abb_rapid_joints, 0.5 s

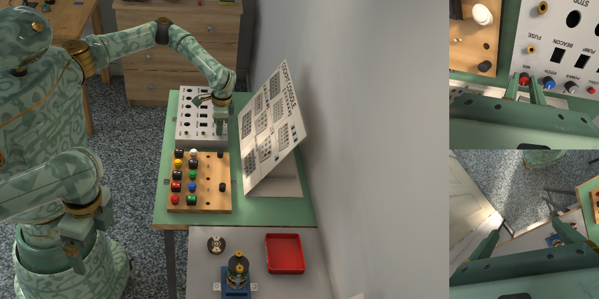R joints 148 59 -120 111 -102 115 -172, 424 -308 260, 0 0 -100, 0 100 0, 110. L joints 104 59 -106 94 120 -94 79, 507 366 49, -1 1 -100, -29 96 1, 22. Torso joints 298. Base. Camera 763 -707 969, -15 72 -68, 96 26 5
T_ROB_R: MoveAbsJ [147.8,59.0,-120.5,110.6,-102.1,115.5,-172.3], vmax, fine, tool0;
T_ROB_R: g_MoveTo 110.0;
T_ROB_L: MoveAbsJ [104.2,59.5,-106.3,93.9,119.9,-94.4,79.0], vmax, fine, tool0;
T_ROB_L: g_MoveTo 21.9;
Set_torso [297.7];
Set_base [0.0,0.0,0.0];

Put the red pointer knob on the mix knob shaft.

T_ROB_R: MoveAbsJ [147.5,58.5,-120.4,110.1,-101.9,115.3,-172.4], vmax, fine, tool0;
T_ROB_L: MoveAbsJ [101.6,59.0,-106.2,92.8,117.7,-91.6,77.6], vmax, fine, tool0;
T_ROB_L: g_MoveTo 0.0;
Set_base [-0.1,0.0,0.0];
